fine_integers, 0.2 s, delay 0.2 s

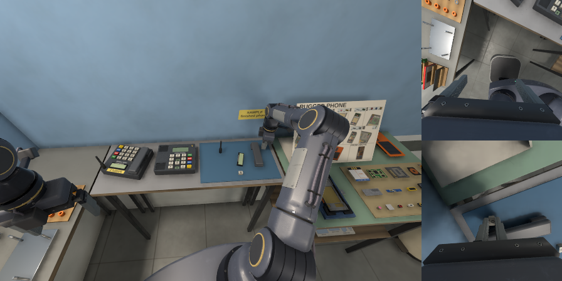R 519 -510 28, 0 0 -100, -84 54 0, 14. L 300 231 290, 0 0 -100, 0 -100 0, 110. Base. Camera 48 -30 702, 65 -25 -72, -35 -94 0
51862,-50983,2837,15037,-27553,11,1377,29974,23089,28953,-31400,0,34,11000,0,0,0

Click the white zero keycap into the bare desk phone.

51957,-48412,8606,17460,-26097,2,0,29959,23086,28959,-31397,-1,32,11000,8,-2,0
